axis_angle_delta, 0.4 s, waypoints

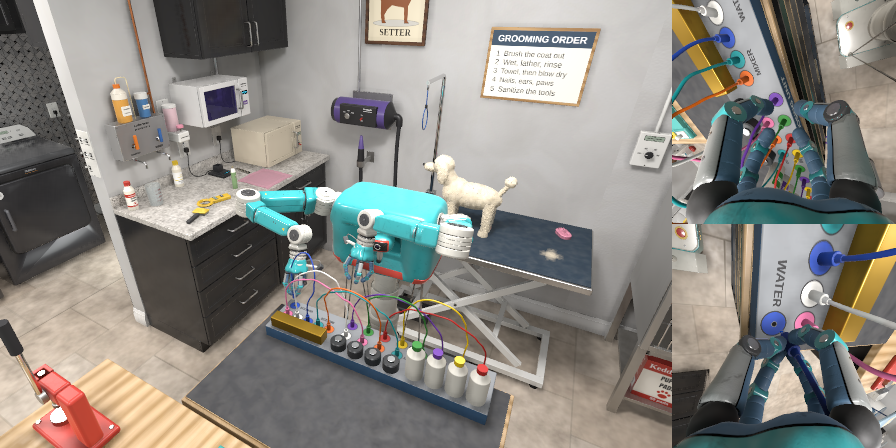R 410 -198 1010, 37 8 -93, 77 -58 26, 4, tips 0 -5 122, 15 0 122, 0 12 122, -5 0 122. L 337 13 1099, 29 -10 -95, -88 -43 -22, 32, tips 0 23 123, 23 0 124, 0 -23 123, -22 0 123. Base. Camera 1343 479 1923, -77 -42 -48, -47 88 -1

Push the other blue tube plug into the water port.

right position: 0.2 0.0 -0.1; rotation: 0.22 -0.43 -0.88 0.2; gripper: 0.0; thumb: 0.0 3.0 -2.8; index: -4.2 0.0 -4.1; middle: 0.0 -4.0 -4.1; ring: 3.8 0.0 -4.5
left position: 0.0 0.0 0.0; rotation: 0.78 -0.40 0.48 0.1; gripper: 3.3; thumb: 0.0 -0.1 0.0; index: 0.0 0.0 0.0; middle: 0.0 0.0 0.0; ring: -0.1 0.0 0.0
base: 0.0 0.0 0.0
